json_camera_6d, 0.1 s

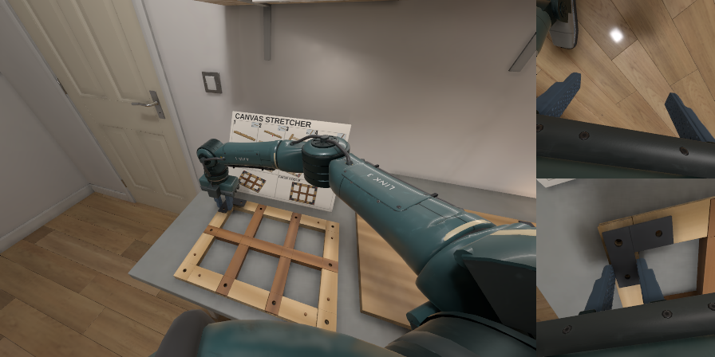R -148 90 640, 2 76 64, 95 18 -24, 29. L -344 867 424, 0 77 64, -94 23 -27, 110. Base. Head -20 39. Camera 1341, 0 -77 -63
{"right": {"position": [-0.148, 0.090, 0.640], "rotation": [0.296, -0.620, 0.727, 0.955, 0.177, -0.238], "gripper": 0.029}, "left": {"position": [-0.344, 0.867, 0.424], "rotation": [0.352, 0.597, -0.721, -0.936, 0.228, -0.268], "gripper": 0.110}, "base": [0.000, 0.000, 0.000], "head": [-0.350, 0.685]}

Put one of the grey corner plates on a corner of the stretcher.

{"right": {"position": [-0.148, 0.093, 0.643], "rotation": [0.295, -0.620, 0.727, 0.955, 0.177, -0.237], "gripper": 0.000}, "left": {"position": [-0.344, 0.866, 0.424], "rotation": [0.352, 0.597, -0.721, -0.936, 0.228, -0.268], "gripper": 0.110}, "base": [0.000, 0.000, 0.000], "head": [-0.347, 0.686]}
